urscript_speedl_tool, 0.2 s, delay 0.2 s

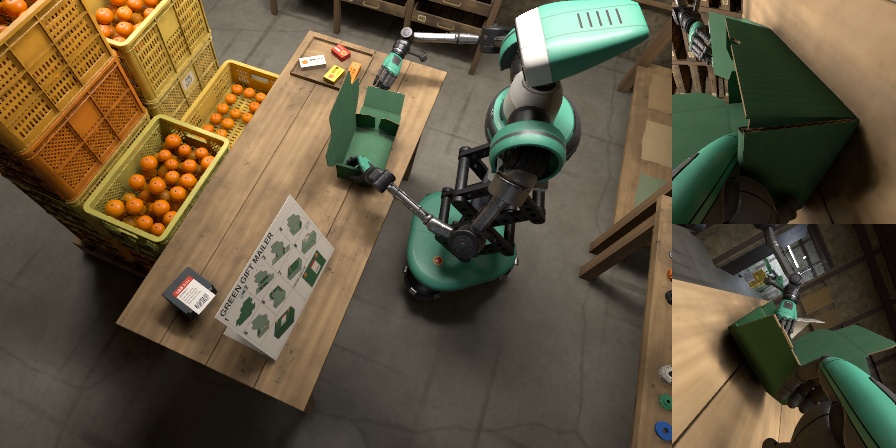R 201 1337 1308, -50 81 -32, -10 -42 -90, 41, tips 15 19 124, 21 75 125, 4 75 125, -12 76 122, -28 77 110. L 71 1376 911, -69 71 13, -23 -3 -97, 9, tips 16 -37 122, 21 -62 125, 4 -62 124, -12 -61 121, -28 -61 109. Base. Camera 1409, 1 89 46, 100 -1 0

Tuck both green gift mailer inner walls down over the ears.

speedl(in_tool([-0.023, 0.132, 0.015, -0.22, -0.02, 0.00]), a=5) # right
rq_move(146) # right
set_thumb([0.000, 0.000, 0.000]) # right
set_index([0.000, 0.000, 0.000]) # right
set_middle([0.000, 0.000, 0.000]) # right
set_ring([0.000, 0.000, 0.000]) # right
set_little([0.000, 0.000, 0.000]) # right
speedl(in_tool([0.000, 0.000, 0.000, 0.00, 0.00, 0.00]), a=5) # left
rq_move(255) # left
set_thumb([0.000, 0.000, 0.000]) # left
set_index([0.000, 0.000, 0.000]) # left
set_middle([0.000, 0.000, 0.000]) # left
set_ring([0.000, 0.000, 0.000]) # left
set_little([0.000, 0.000, 0.000]) # left
set_base([0.000, 0.000, 0.00])
